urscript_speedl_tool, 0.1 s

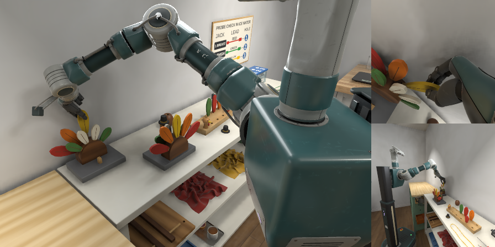R -365 423 826, 35 86 37, -75 1 66, 3, tips 15 36 124, 24 55 125, 6 55 125, -10 43 56, -22 42 51. Base. Camera 619, 0 48 88, 100 0 0

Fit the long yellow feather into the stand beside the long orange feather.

speedl(in_tool([0.016, 0.006, 0.020, 0.00, 0.00, 0.00]), a=5)
rq_move(255)
set_thumb([0.000, 0.000, 0.000])
set_index([0.000, 0.000, 0.000])
set_middle([0.000, 0.000, 0.000])
set_ring([0.000, 0.000, 0.000])
set_little([0.000, 0.000, 0.000])
set_base([0.000, 0.000, 0.00])
